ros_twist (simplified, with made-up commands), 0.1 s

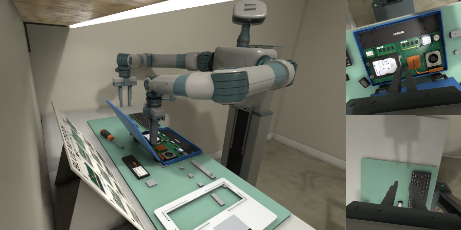R 547 -390 103, 0 0 -100, -100 2 0, 38. L 562 -10 42, 0 0 -100, 8 100 0, 13. Base. Camera 955 699 462, -54 -77 -34, -83 55 6

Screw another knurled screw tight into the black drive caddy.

right_twist: {linear: {x: 0.000, y: 0.000, z: 0.000}, angular: {x: 0.00, y: 0.00, z: 0.00}}
right_gripper: {position: 0.038}
left_twist: {linear: {x: 0.005, y: 0.001, z: -0.004}, angular: {x: -0.02, y: -0.03, z: 2.13}}
left_gripper: {position: 0.013}
cmd_vel: {linear: {x: 0.000, y: 0.000}, angular: {z: 0.00}}
